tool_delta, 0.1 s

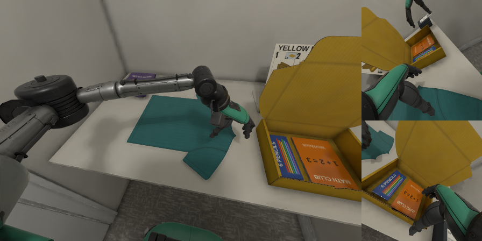R 468 315 120, 1 100 0, 19 0 98, 96, tips 15 -8 124, 21 103 125, 4 105 125, -12 104 122, -28 103 103. L 153 366 268, 0 100 0, -100 0 0, 96, tips 15 10 124, 21 -104 125, 4 -104 126, -12 -105 121, -28 -103 103. Base. Head 11 39. Camera 472, -2 74 68, 100 3 0

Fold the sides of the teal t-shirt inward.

R529535508499500500493t500504501i500497501m500497500r500499500l500499500 L494532500499501502496t500495501i500502501m500501500r500502500l500500500 B500500500
